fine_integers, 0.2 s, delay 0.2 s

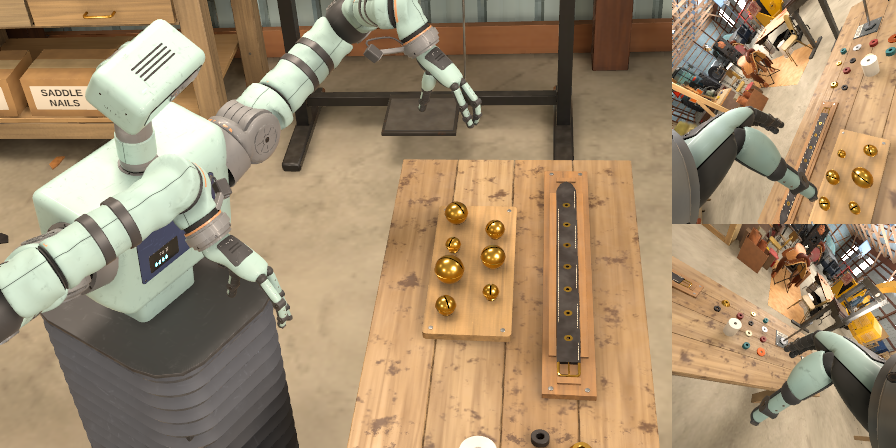R 438 -143 1178, 0 0 -100, 100 0 0, 81, tips 13 -10 103, 18 89 104, 3 90 105. L 414 378 1188, 0 0 -100, -100 0 0, 81, tips 13 10 103, 18 -89 104, 3 -90 105. Base. Camera 1243 -840 2123, -53 58 -61, 79 61 -11
43761,-14252,117812,-22197,-22215,42,8060,1262,-1034,10330,1783,8898,10428,339,8962,10529,41422,37840,118802,-22192,22204,15,8060,1268,1035,10330,1784,-8905,10425,344,-8954,10525,0,0,0

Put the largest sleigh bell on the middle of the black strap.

43741,-14219,117841,-22206,-22220,49,8060,1258,-1031,10331,1784,8896,10429,337,8961,10529,41607,39024,116638,-22832,21690,223,8060,1268,1035,10330,1784,-8905,10425,344,-8954,10525,-18,8,-2
